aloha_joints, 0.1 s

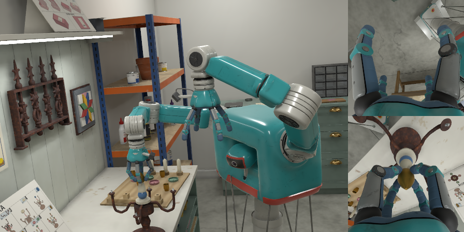R joints 95 44 -75 90 101 -91 92, 481 -128 246, 0 0 -100, 89 -45 0, 24, tips 0 -19 123, 19 0 123, 0 19 122, -18 0 123. L joints 119 72 -72 92 -55 115 -34, 384 274 490, 0 0 -100, 0 -100 0, 126, tips 0 73 123, 73 0 123, 0 -73 123, -73 0 123. Torso joints 451. Base. Camera 891 1271 774, -37 -91 -20, -91 39 -9
[2.080, 1.252, -1.250, 1.610, -0.963, 2.012, -0.601, 1.00, 0.000, 0.073, 0.123, 0.073, 0.000, 0.123, 0.000, -0.073, 0.123, -0.073, 0.000, 0.123, 1.656, 0.772, -1.303, 1.576, 1.757, -1.592, 1.611, 0.19, 0.000, -0.019, 0.123, 0.019, 0.000, 0.123, 0.000, 0.019, 0.122, -0.018, 0.000, 0.123, 0.451, 0.000, 0.000, 0.000]

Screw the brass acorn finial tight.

[2.079, 1.253, -1.250, 1.610, -0.963, 2.012, -0.602, 1.00, 0.000, 0.073, 0.123, 0.073, 0.000, 0.123, 0.000, -0.073, 0.123, -0.073, 0.000, 0.123, 1.662, 0.771, -1.309, 1.573, 1.761, -1.590, 1.785, 0.07, 0.000, -0.005, 0.116, 0.000, -0.001, 0.113, 0.000, 0.000, 0.112, 0.002, -0.001, 0.112, 0.451, 0.000, 0.000, 0.000]
